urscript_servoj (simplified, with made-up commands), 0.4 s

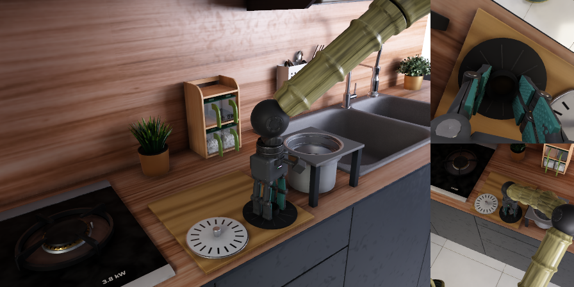R joints 126 23 33 100 -56 -51 50, 763 -149 30, 0 0 -100, 5 100 0, 46. Torso joints 638. Camera 370 449 507, 63 -67 -39, -74 -67 -6
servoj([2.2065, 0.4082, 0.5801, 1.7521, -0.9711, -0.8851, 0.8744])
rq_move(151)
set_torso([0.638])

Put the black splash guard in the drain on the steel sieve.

servoj([2.2470, 0.4191, 0.5908, 1.7574, -0.9464, -0.9214, 0.8598])
rq_move(173)
set_torso([0.639])
